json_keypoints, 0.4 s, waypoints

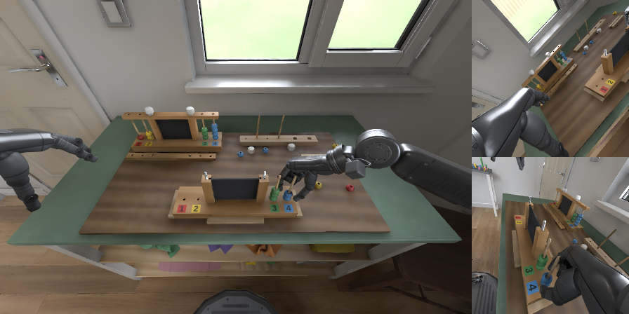R 416 -150 76, -26 25 -93, 64 77 2, 19, tips 15 23 125, 15 71 126, 7 43 73, -10 40 65, -22 39 59. L 355 333 223, 0 0 -100, -97 26 0, 96, tips 15 12 123, 21 -106 124, 4 -106 125, -13 -107 122, -28 -104 102. Base. Head 0 37. Camera 159 0 487, 69 0 -72, 0 -100 0
{"right": {"points": [446.9, -179.0, 188.4, 403.0, -164.6, 75.9, 428.1, -134.4, 76.8], "thumb": [15.3, 22.7, 124.7], "index": [15.3, 70.9, 126.0], "middle": [6.6, 43.0, 73.0], "ring": [-9.8, 40.2, 65.2], "little": [-21.7, 38.9, 59.0]}, "left": {"points": [355.2, 332.8, 342.9, 299.1, 347.9, 222.9, 411.2, 318.1, 222.8], "thumb": [15.1, 12.0, 123.1], "index": [21.1, -105.7, 124.2], "middle": [4.0, -106.2, 125.3], "ring": [-12.5, -106.9, 121.6], "little": [-28.1, -104.4, 102.2]}, "base": [0.0, 0.0, 0.000], "head": [-0.001, 0.647]}

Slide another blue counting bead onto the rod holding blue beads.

{"right": {"points": [453.4, -184.5, 198.4, 409.0, -170.6, 86.0, 434.1, -140.4, 86.7], "thumb": [15.4, 22.5, 124.8], "index": [15.2, 71.5, 125.7], "middle": [6.6, 43.1, 74.4], "ring": [-9.9, 40.4, 65.4], "little": [-21.5, 38.9, 59.1]}, "left": {"points": [355.1, 332.7, 342.7, 299.1, 347.6, 222.7, 411.4, 318.4, 222.7]}, "base": [0.3, 0.3, -0.001], "head": [-0.009, 0.651]}
